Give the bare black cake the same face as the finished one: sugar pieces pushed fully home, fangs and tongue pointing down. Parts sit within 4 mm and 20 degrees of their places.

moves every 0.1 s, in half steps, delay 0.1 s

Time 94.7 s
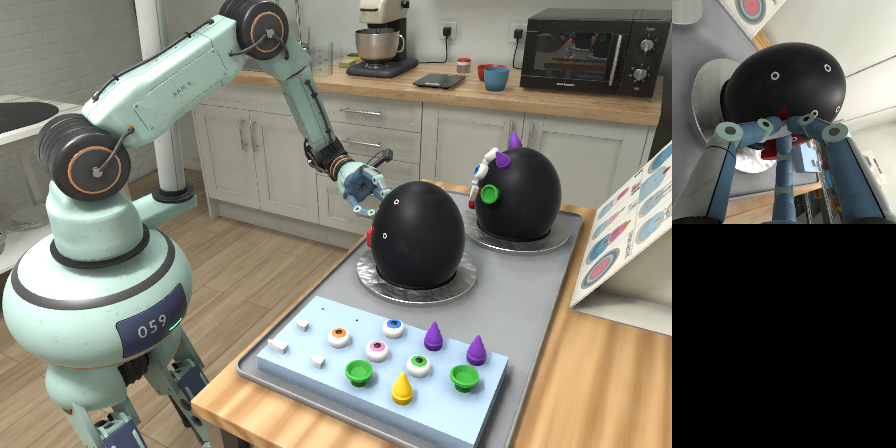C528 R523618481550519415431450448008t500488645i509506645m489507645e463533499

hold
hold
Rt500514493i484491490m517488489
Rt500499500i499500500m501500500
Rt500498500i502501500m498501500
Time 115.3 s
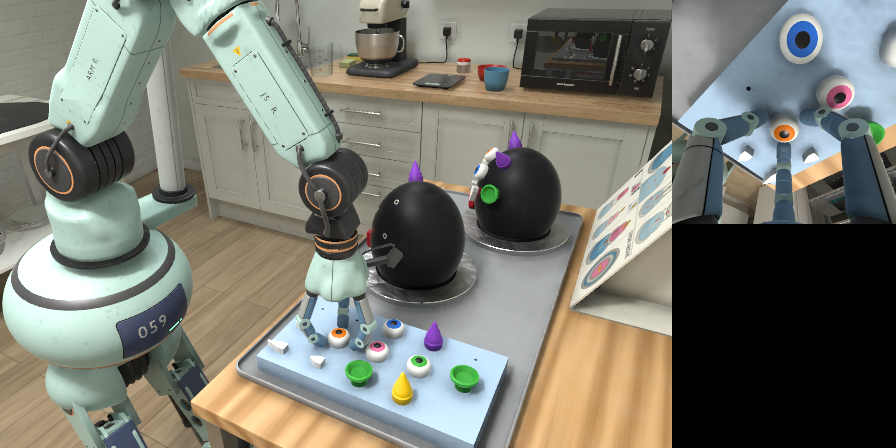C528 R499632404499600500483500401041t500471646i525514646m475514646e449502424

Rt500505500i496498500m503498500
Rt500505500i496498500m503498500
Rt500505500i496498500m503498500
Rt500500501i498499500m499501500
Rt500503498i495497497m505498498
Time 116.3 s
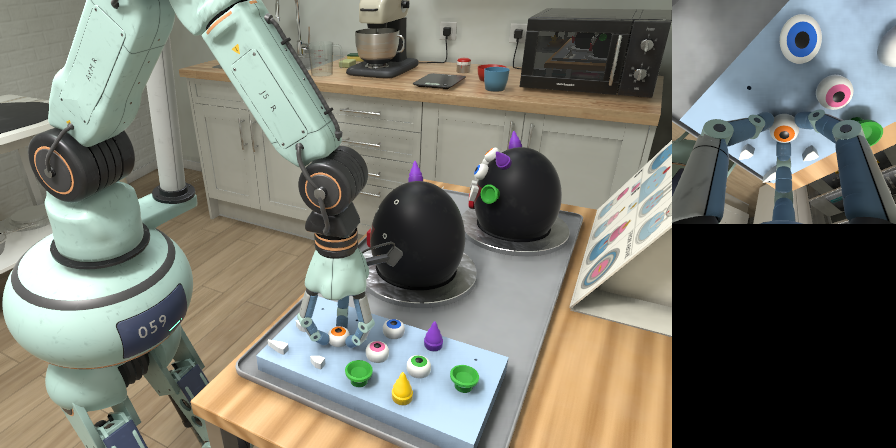C528 R499629404500600500483500401029t500479646i519511646m479511646e447501425

R500460500t500507497i491495496m510495496
R500458500
R500458500
R500468500i491494496m510494496
R501480499t500508497i490494496
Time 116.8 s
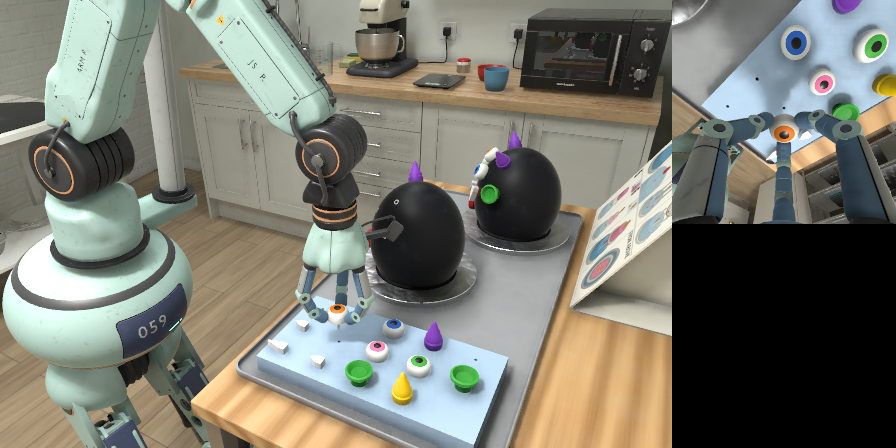C528 R499618404500600500483500401029t500479646i519511646m479512646e441496427

R501492499m511494496
hold
Ri489494495m511494495
hold
Rt500509497m512493495
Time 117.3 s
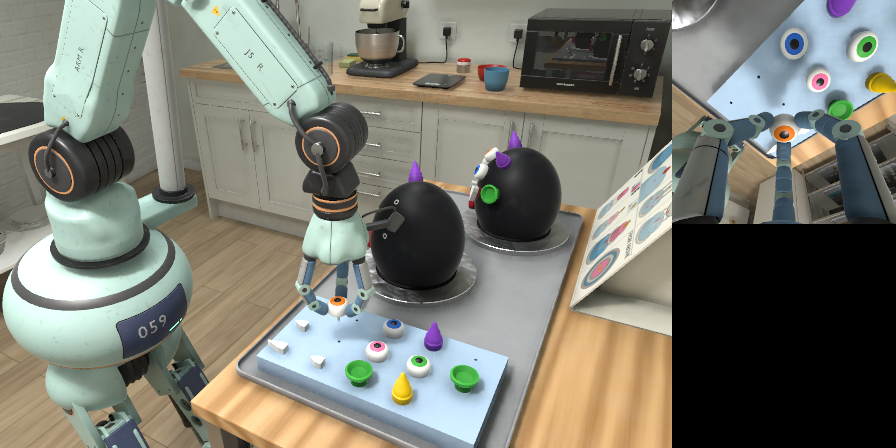C528 R499617404499600500483500401028t500479646i519511646m480511646e441496428

Ri488493494 B495504500
Rt500509496m512493494 B486510500
B475517500
R497496508 B466523500
B459528500
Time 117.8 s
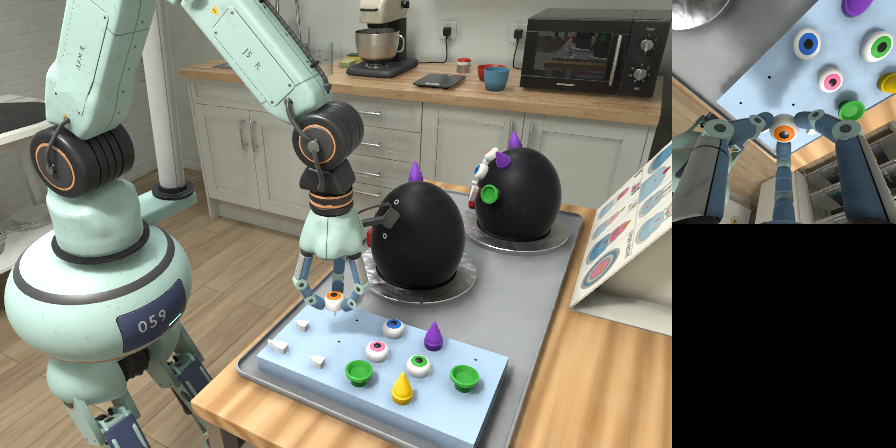C528 R496617412499600501483501401028t500479646i519511646m480511646e437496439

B455531500
B452533499
B452533499
B454532500
B458529500
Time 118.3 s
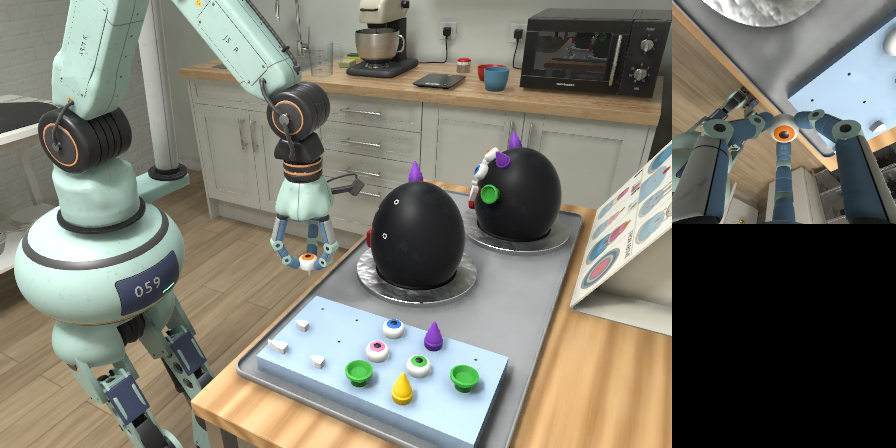C528 R484617441499600500483500401028t500479646i519511646m480511646e425496468

B466524500
B473518500
B483511500
B493505500
hold
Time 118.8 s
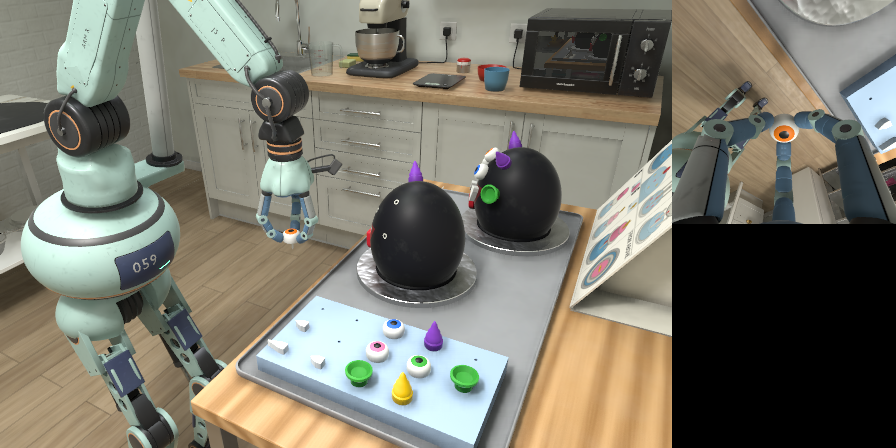C528 R477616459500600500483500401028t500479646i519511646m480511646e419496482

hold
hold
hold
hold
hold
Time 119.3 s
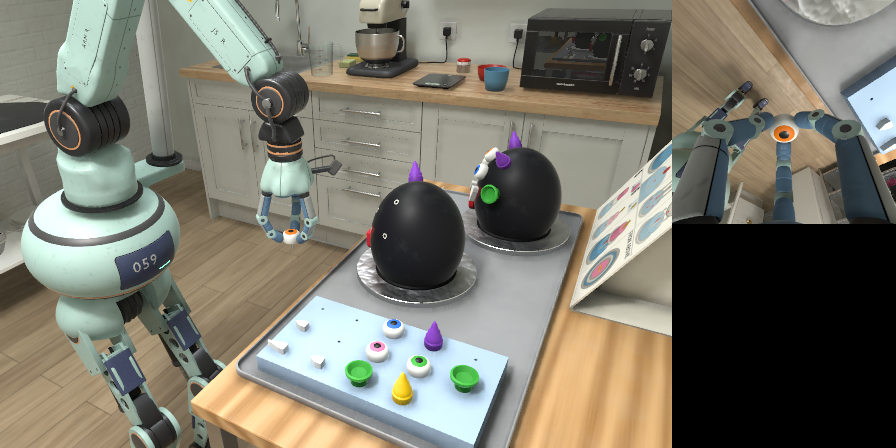C528 R477617458500600500483500401028t500479646i519511646m480511646e420496482

hold
R506496503502502493500
R511490506500502486500i488494494m512492494
R517486509499504479500
R522482512501506472500
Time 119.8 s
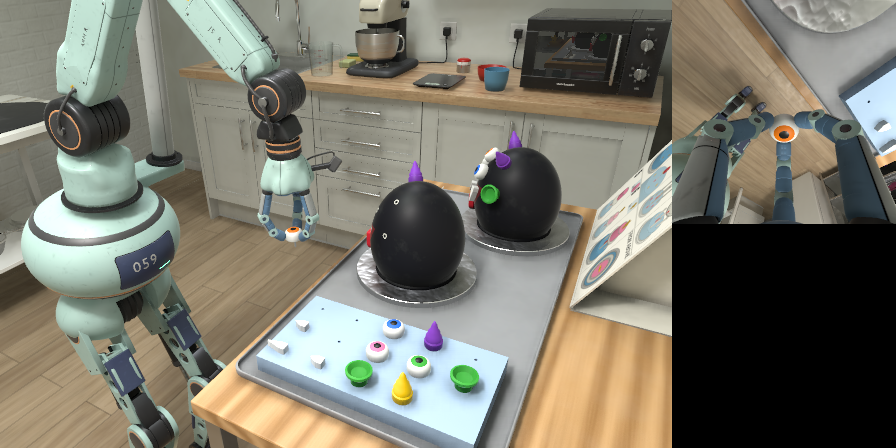C528 R479615459507600500482502402028t500479646i519511646m480511646e417494483

R527478513499506467500
R528476515498508466500
R531474518498508466500
R533470521497508465500
R535468522494510467500
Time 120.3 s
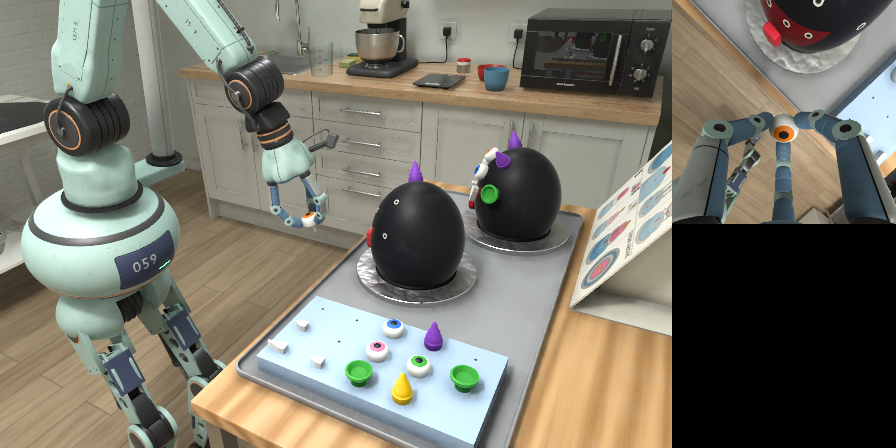C528 R488609463537593498476507403028t500479646i518511646m480511646e408489487

R536466524492512469500
R542462526489516469500
R543460528489516471500
R542460526489514477500
R535466522489514483500
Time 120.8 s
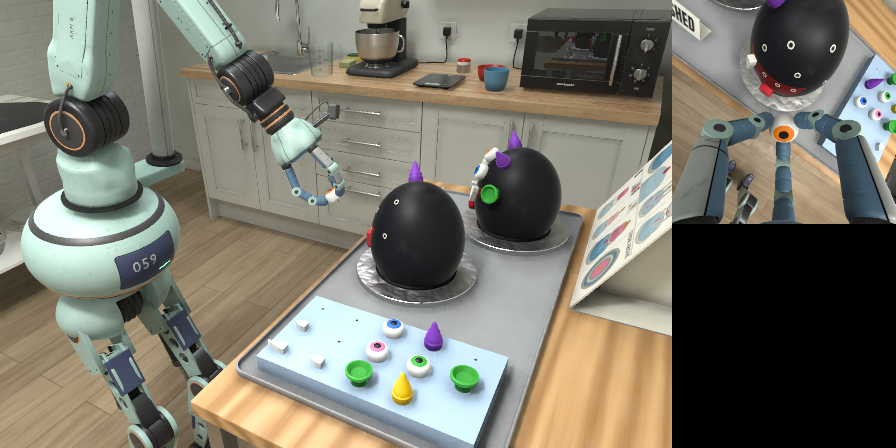C528 R499599469560578484466507406028t500479646i518511646m480511646e404487492

R531470521489514488500
R535470519489516488500
R541472517489518488500
R538486511490516493500
R532500502493510498500
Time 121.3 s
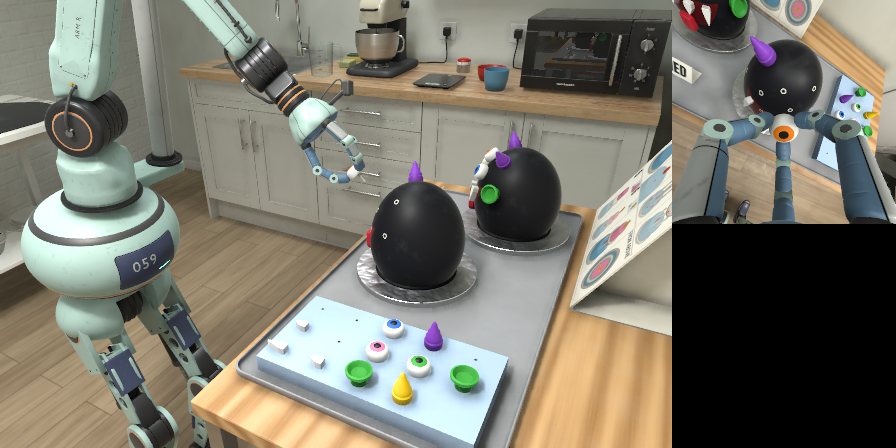C528 R509591473565569467453502412028t500479646i518511645m480511646e408488496

R524508496496506498500
R517510495
R507506496
R501502499t500510496i489494495m513493494
hold
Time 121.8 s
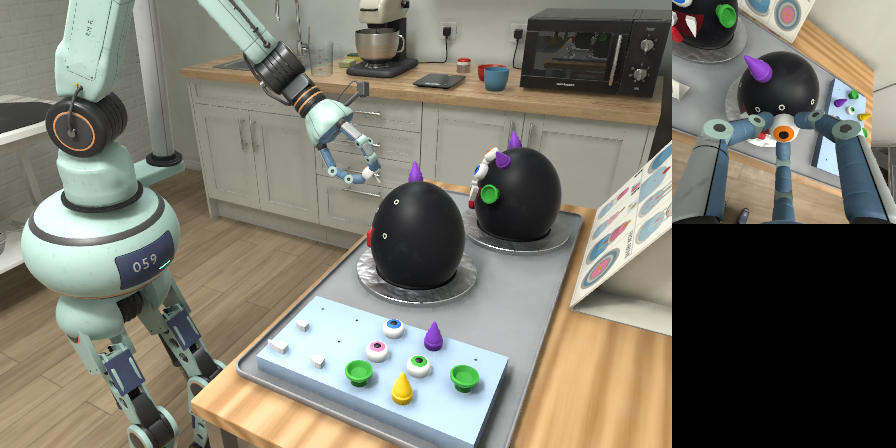C528 R514593473564567463450500414028t500479646i518511646m480511646e413490496

hold
R507506499
R514512498501500501500
R517514495
R516512493501500501500
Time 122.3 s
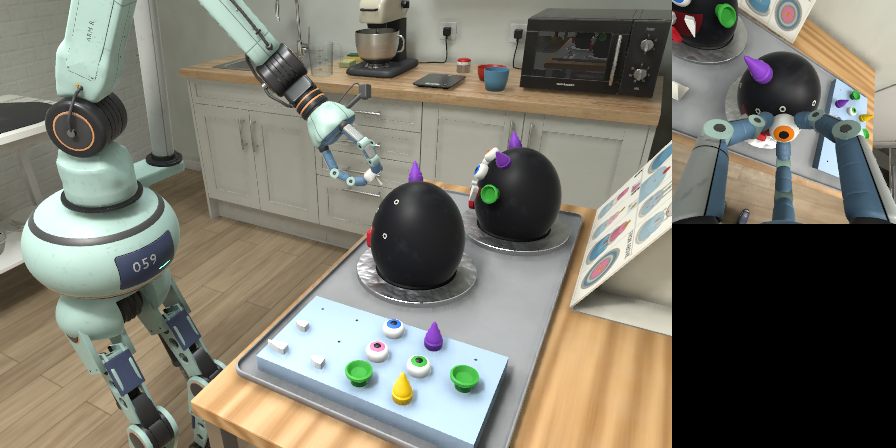C528 R516594472564568463450500414028t500479646i518511646m480511646e416491495

R510510496
R507508496
R507506496
R509508495
R509510495
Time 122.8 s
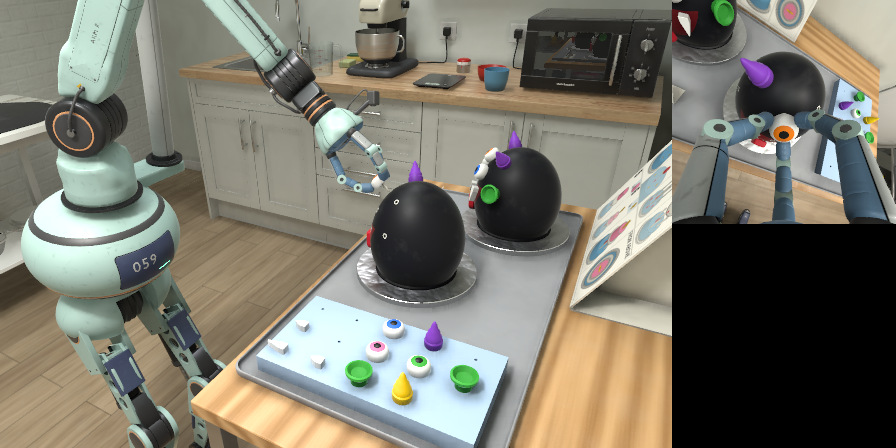C528 R519597471563568464450501414028t500479646i518511646m480511646e419493495

R510512493
R511512495
R511512495
R510512493
R507510496
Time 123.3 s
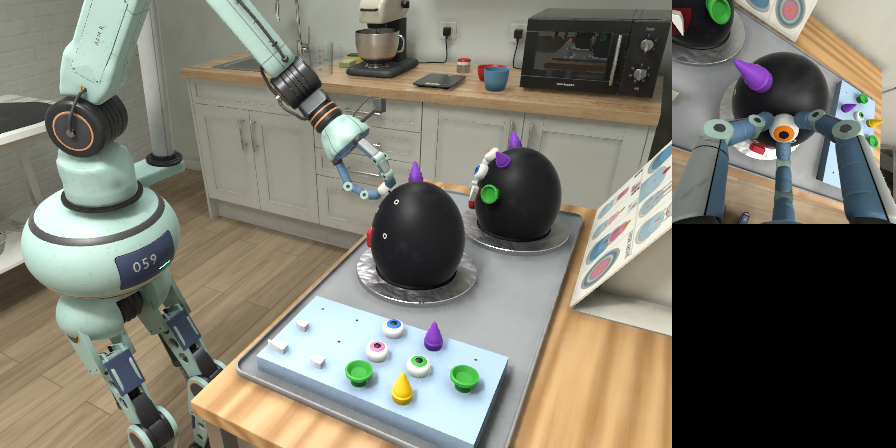C528 R522600469563568464450501414028t500479646i518511646m480511645e423495494

R509510495
R510510493
R509510495
hold
hold
R506506497
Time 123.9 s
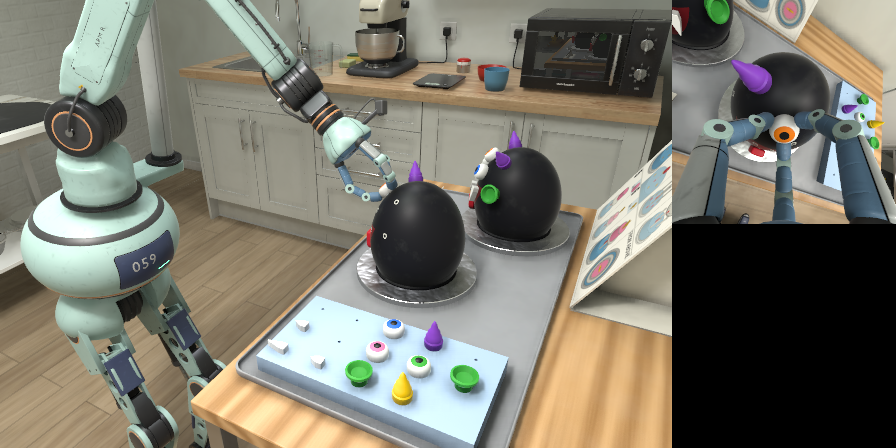C528 R522600469564568464450501414028t500479646i519511645m480511645e423496494

R501502499
R499500501
R496498501
R496496501
hold
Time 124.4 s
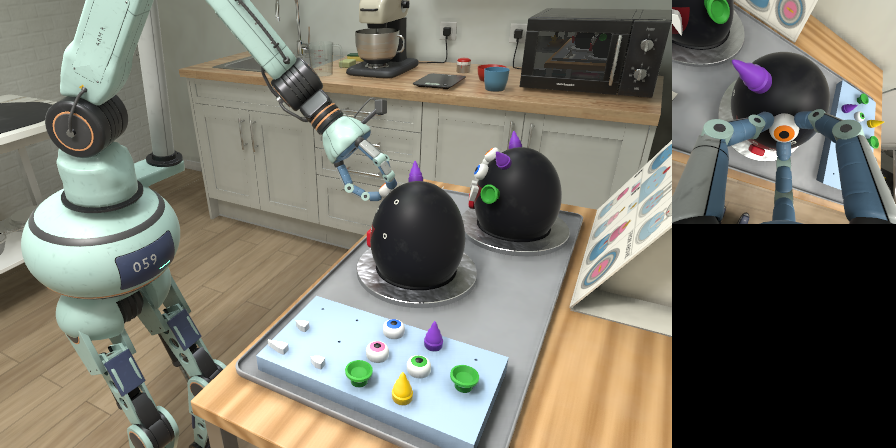C528 R522600469563568464450501414028t500479646i519511646m480511645e422495494

hold
Rt500505498i494497498m506496497
Rt500500499i499500500m501500500
Rt500498500i502501500m498501500
Rt500496500i503502500m497502500
Rt500492500i506504500m494504500
Ri506504500m494504500
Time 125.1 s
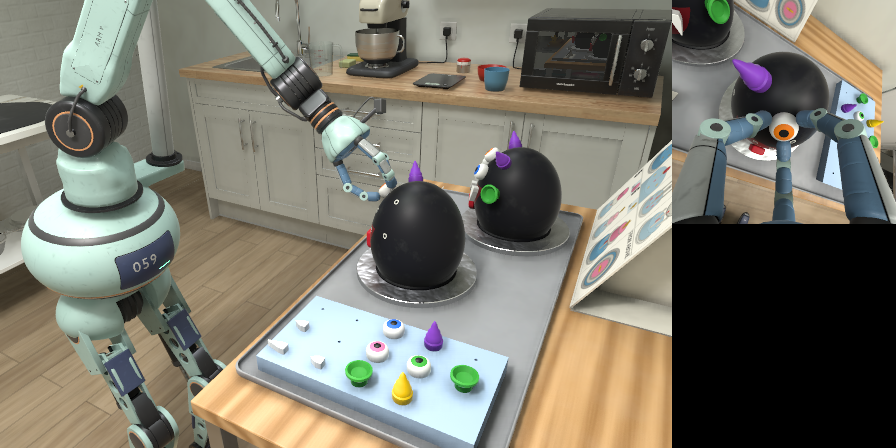C528 R521600469563568464450501414037t500474646i522513646m476513646e422495494

Rm497502500
hold
R494494503t500499501m500500501
R483482511
R470474512501494501500
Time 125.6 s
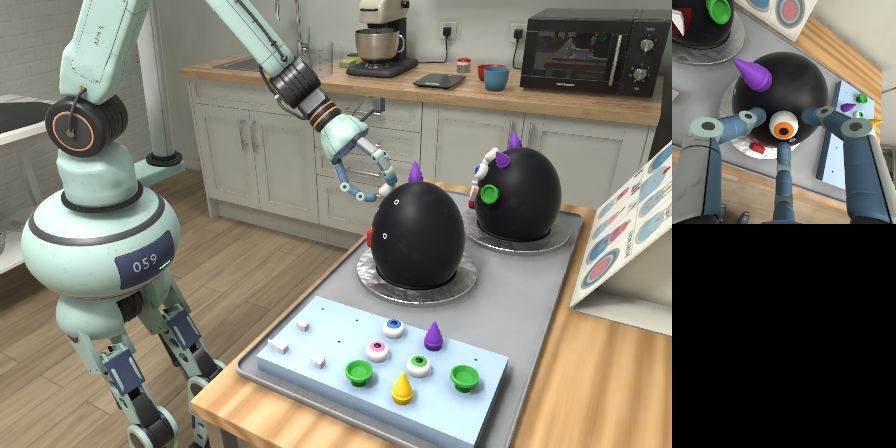C528 R519598470563568464450501414047t500468647i527516646m473515647e420493495

R460476505506486503500
R451488480507480507500
R447506451510476513500
R455514444510478516500
R470514460505488511500
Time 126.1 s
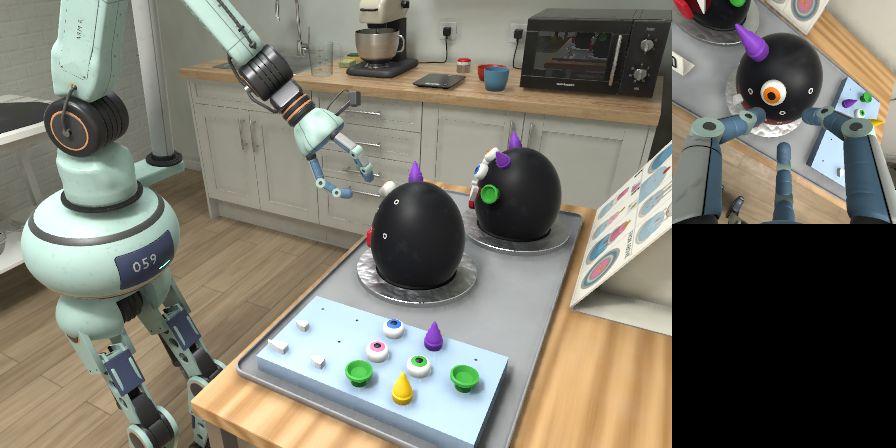C528 R507596464563575480466503406047t500468647i527516646m473515647e409489491

R485510476501494507500
R493508481501494504500
R493508481503496506500
R489510477501496507500
R489508477501496507500
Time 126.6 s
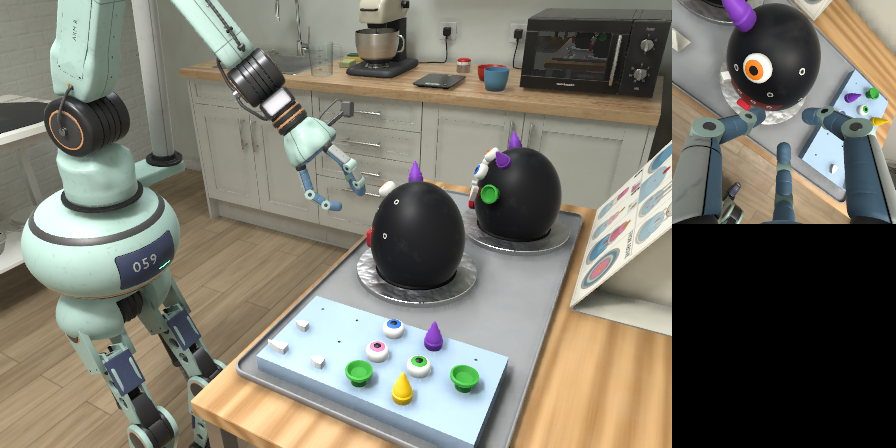C528 R504599458560579485471503404047t500468647i527516646m473515647e409489488

R489508480501496507500
R491508481501496507500
R484514460501494513500
R472524430504488521500
R463532411505484528500
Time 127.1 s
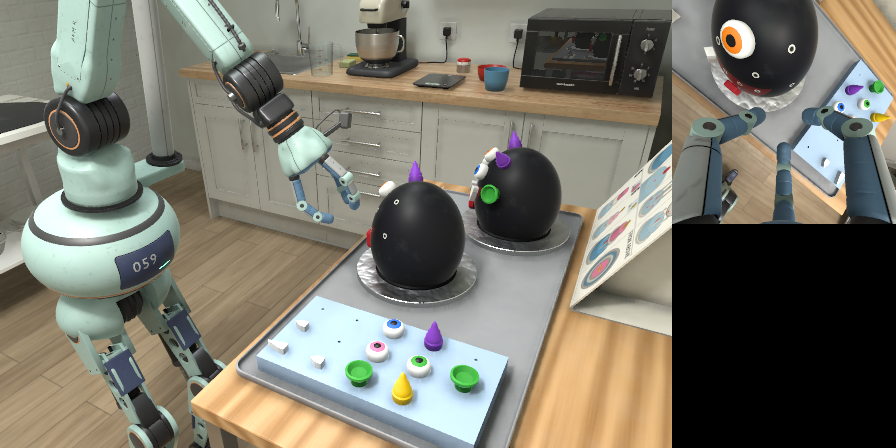C528 R499602448551586490478502403047t500468647i527516646m473515647e411491483

R463534409505484531500
R465532411503486533500
R467532413502486534500
R469534419501486535500
R473534426501488533500
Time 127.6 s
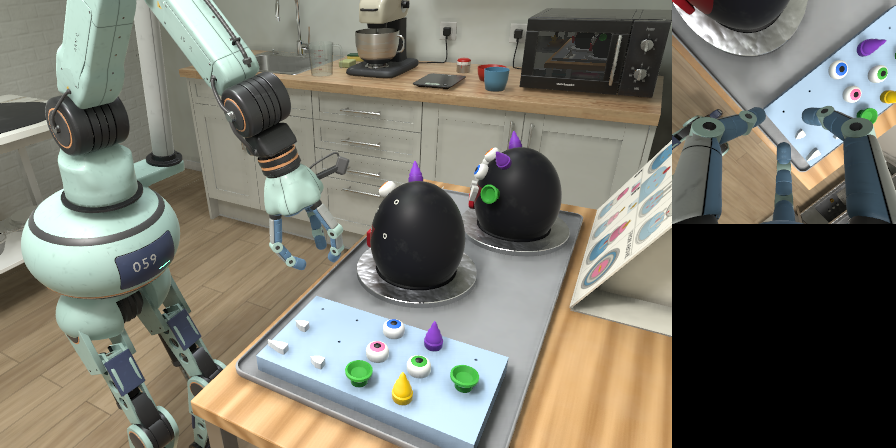C528 R489611424523597499492500400047t500468647i527516646m473515647e420501468

R477534439501490530500
R483532453501492527500
R489532469498492521500
R496532482500494514500
R499528493500498508500
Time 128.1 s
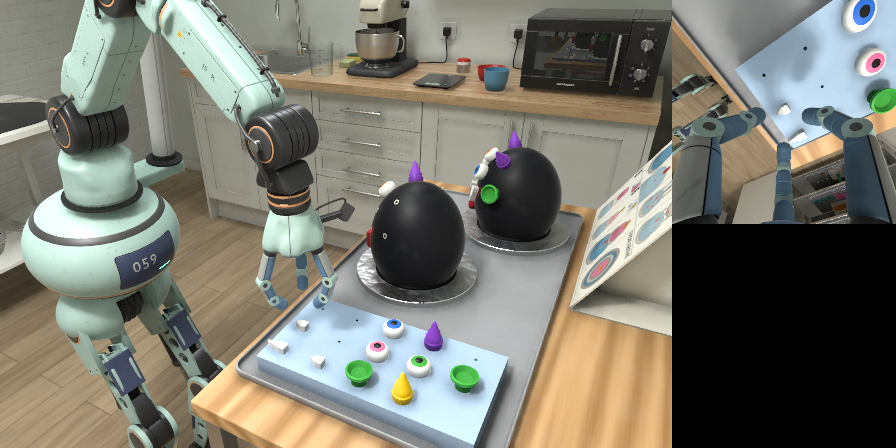C528 R485620412501600500500500400047t500468647i527516646m473515647e428512459

R499522499
R500514500
hold
hold
R501502501t500502500m502499500
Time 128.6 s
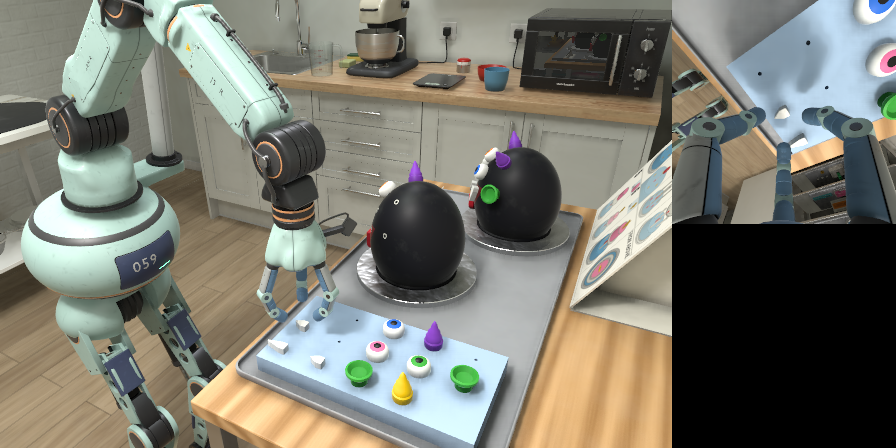C528 R484624412500600500500500400047t500468647i527516646m473515647e430514458

R503516503t500513500i490494501m511494500
R504530504
R504532502t500506500i491495500m505497500
R501524501t500502499i498499499m502499499
R500516500t500501500i498499500m502499500
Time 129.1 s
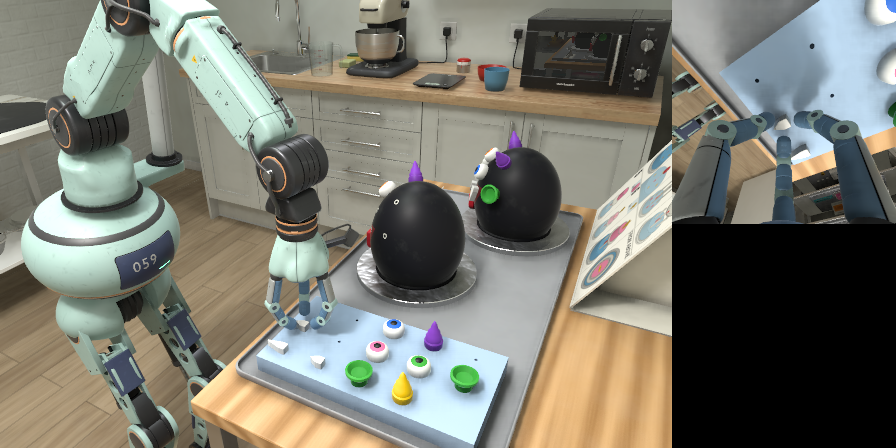C528 R485630412499600500500500400026t500479647i518510647m482511647e432517457

R500510500t500502500i499499500m502499500
hold
R500500500501498499500
R500500500
R500500500500500500500
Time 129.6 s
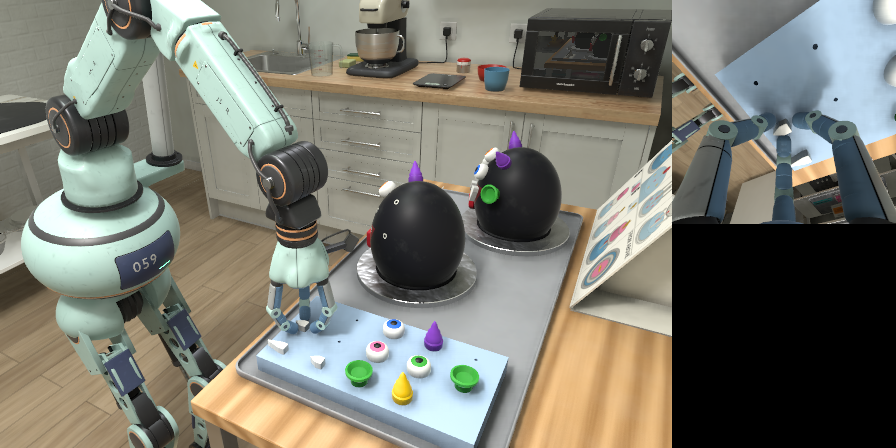C528 R485631412500600500501500400022t500481647i517510647m483510647e432518456

hold
hold
Rt500505500i495497500m505497500
hold
Rt500506500i495497500m505497500
Rt500506500i495497500m505497500
